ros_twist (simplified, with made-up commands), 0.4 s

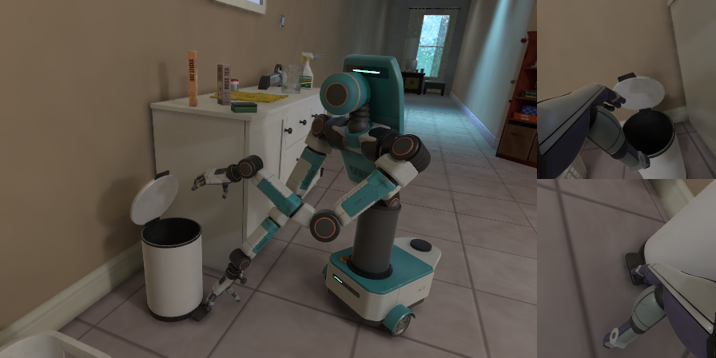R 565 -269 38, -20 5 -98, 94 -27 -21, 93, tips 15 -10 122, 23 123 109, 4 131 114, -15 127 108, -28 102 98. L 618 -292 578, 6 -46 -89, -76 56 -34, 93, tips 15 10 122, 21 -103 119, 4 -105 123, -13 -106 119, -28 -102 98. Camera 1078 834 1080, -50 -79 -35, -85 52 5

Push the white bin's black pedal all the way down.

right_twist: {linear: {x: 0.000, y: 0.000, z: 0.000}, angular: {x: 0.00, y: 0.00, z: 0.00}}
right_gripper: {position: 0.093}
right_thumb: {thumb_x: 0.000, thumb_y: 0.000, thumb_z: 0.000}
right_index: {index_x: 0.000, index_y: 0.000, index_z: 0.000}
right_middle: {middle_x: -0.001, middle_y: -0.003, middle_z: 0.001}
right_ring: {ring_x: 0.000, ring_y: 0.000, ring_z: 0.000}
right_little: {little_x: 0.000, little_y: 0.000, little_z: 0.000}
left_twist: {linear: {x: 0.111, y: -0.123, z: -0.031}, angular: {x: 0.03, y: -0.17, z: -0.12}}
left_gripper: {position: 0.093}
left_thumb: {thumb_x: 0.000, thumb_y: 0.000, thumb_z: 0.000}
left_index: {index_x: 0.000, index_y: 0.000, index_z: 0.000}
left_middle: {middle_x: 0.000, middle_y: 0.000, middle_z: 0.000}
left_ring: {ring_x: 0.000, ring_y: 0.000, ring_z: 0.000}
left_little: {little_x: 0.000, little_y: 0.000, little_z: 0.000}
